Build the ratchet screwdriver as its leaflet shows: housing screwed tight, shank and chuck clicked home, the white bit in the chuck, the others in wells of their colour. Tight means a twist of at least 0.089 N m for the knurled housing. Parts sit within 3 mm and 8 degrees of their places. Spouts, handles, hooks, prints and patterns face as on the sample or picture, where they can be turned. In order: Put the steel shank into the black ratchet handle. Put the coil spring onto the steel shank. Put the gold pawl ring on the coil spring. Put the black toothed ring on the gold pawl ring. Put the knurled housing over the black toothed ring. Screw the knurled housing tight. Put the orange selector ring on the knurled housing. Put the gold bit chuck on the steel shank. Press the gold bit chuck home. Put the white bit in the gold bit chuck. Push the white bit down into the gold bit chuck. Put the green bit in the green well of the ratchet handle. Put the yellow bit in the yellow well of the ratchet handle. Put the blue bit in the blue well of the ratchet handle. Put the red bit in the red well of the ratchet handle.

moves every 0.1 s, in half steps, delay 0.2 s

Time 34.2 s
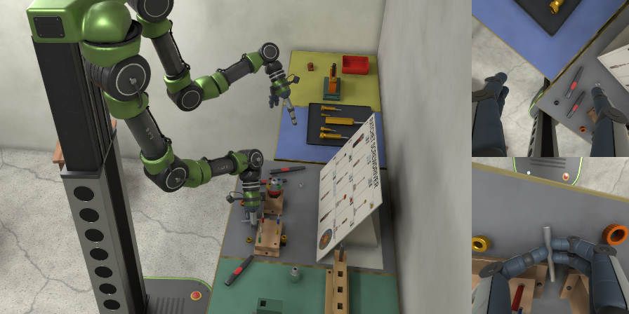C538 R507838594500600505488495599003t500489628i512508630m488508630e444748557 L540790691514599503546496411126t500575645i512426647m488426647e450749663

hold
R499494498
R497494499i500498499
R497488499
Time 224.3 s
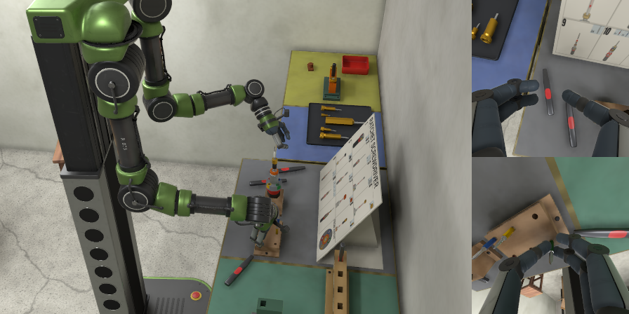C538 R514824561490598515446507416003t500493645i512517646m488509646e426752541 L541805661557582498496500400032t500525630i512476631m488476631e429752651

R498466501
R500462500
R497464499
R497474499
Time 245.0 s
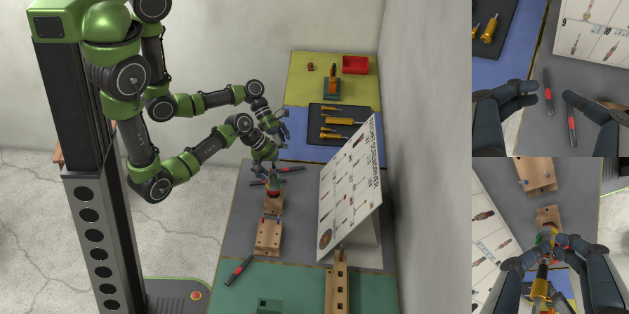C538 R522798608514598513405510531003t500493646i512517646m488509646e433751548 L541805661557582498496500400032t500525630i512476631m488476631e429752651

hold
R497506499
R497512499
R497518499
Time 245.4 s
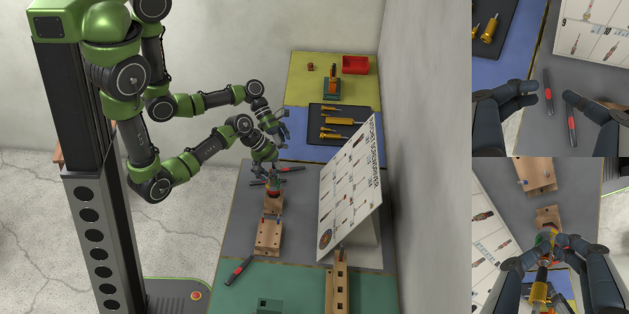C538 R522798608514598513405510531003t500493646i512517646m488509646e433751548 L541805661557582498496500400032t500525630i512476631m488476631e429752651

R497520499
hold
hold
R499502498
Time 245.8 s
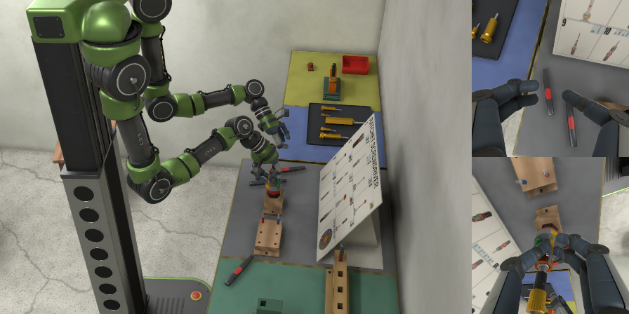C538 R522801608514598513405510530003t500493646i512517646m488509646e433751548 L541805661557582498496500400032t500525630i512476631m488476631e429752651

hold
hold
hold
R497498499t500496500m500503500
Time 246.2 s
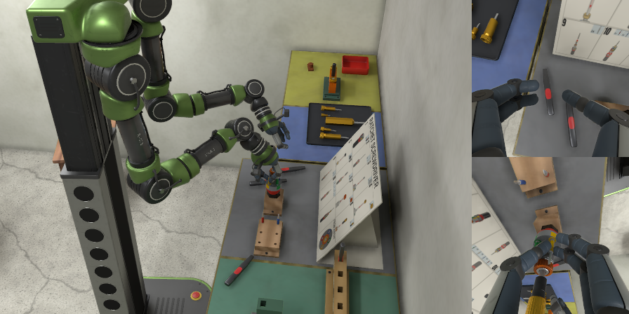C538 R522802608514598513405510530003t500493646i512517646m488509646e433751548 L541805661557582498496500400032t500525630i512476631m488476631e429752651

Rt500497499
Rt500497499
Rt500497500m500503500
Rt500499501m500503500
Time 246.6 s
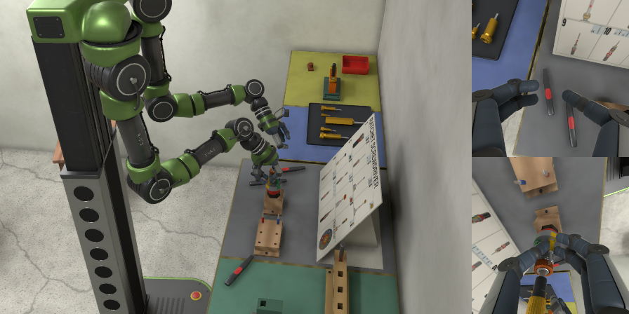C538 R522802608514598513405510531007t500490645i512517646m488512646e433751548 L541805661557582498496500400032t500525630i512476631m488476631e429752651

Rm500502500
hold
Rt500501500
hold
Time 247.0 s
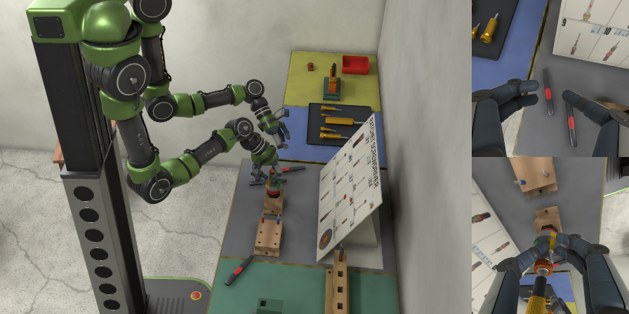C538 R522802608514598513405510530010t500489646i512517646m488514646e433751548 L541805661557582498496500400032t500525630i512476631m488476631e429752651

hold
hold
hold
hold
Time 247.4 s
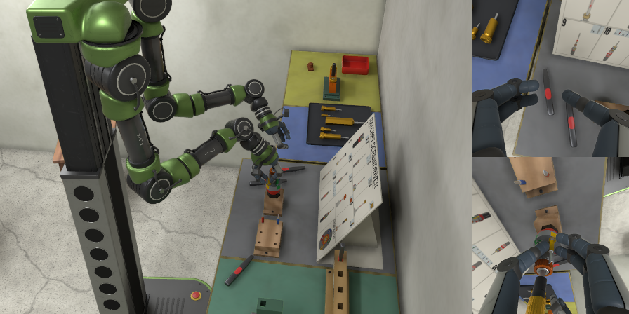C538 R522802608514598513405510530009t500489646i512517646m488514646e433751548 L541805661557582498496500400032t500525630i512476631m488476631e429752651

hold
Lt500502502i500498502m500498502
Lt500513511i500487510m500488510
Lt500531517i500469516m500470516
Lt500542514i500462514m500462514
Lt500535505i500467506m500467506
hold
Lt500509498i500489498m500489498
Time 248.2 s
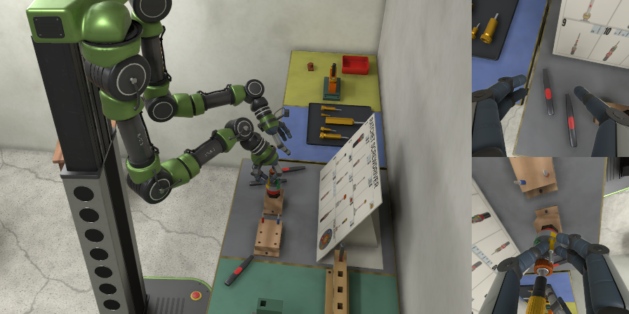C538 R522802608514598513405510530009t500489646i512517646m488514646e433751548 L541805661557582498496500400088t500554646i512448647m488448647e429752651

Li500494499m500494499
hold
R489496493 Lt500491500i500509500m500509500
R476490483 Lt500488500i500512500m500512500
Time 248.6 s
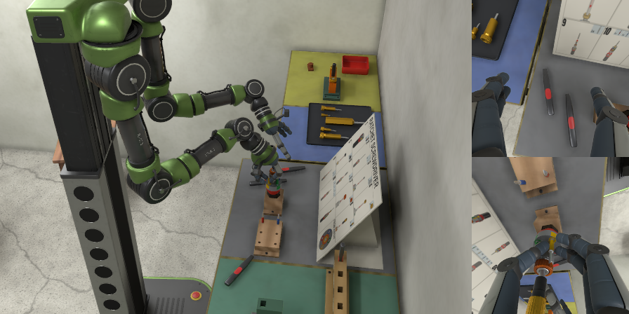C538 R522802608514598513405510530009t500489646i512517646m488514646e433751548 L541805661557582498496500400126t500575645i512428647m488427647e429752651

R461484470502502499500 Lt500488500i500511500m500511500
R454480460506506500500t500499500 Lt500489499i500510499m500510499
R457476451516516497500 Lt500489500i500511500m500511500
R469476441530530497500t500498500 Lt500488500i500511500m500511500
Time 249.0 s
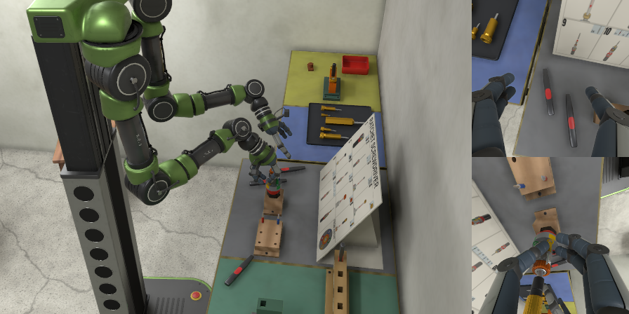C538 R519801607514598513405510531009t500490646i512517646m488514646e431751546 L541805661557582498496500400109t500564646i512438647m488438647e429752651

R478474431544546494500 Lt500488500i500512500m500512500
R487474425556558493500 Lt500488500i500511500m500511500
R492472421562566491500 Lt500488500i500512500m500511500
R493472418566568490500 Lt500488500i500512500m500512500
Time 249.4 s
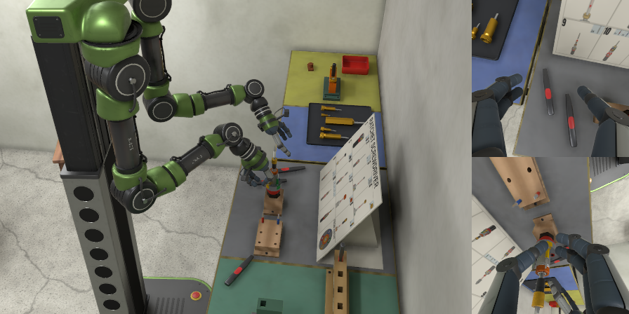C538 R514797599518595524410506544011t500488646i512517646m488514646e422752538 L541805661557582498496500400082t500550646i512451647m488451647e429752651

R493470418566570490500 Lt500488500i500512500m500512500
R492470421568570489500 Lt500488500i500512500m500512500
R495470426568570489500 Lt500488500i500512500m500512500
R499470431568570489500 Lt500488500i500513500m500513500
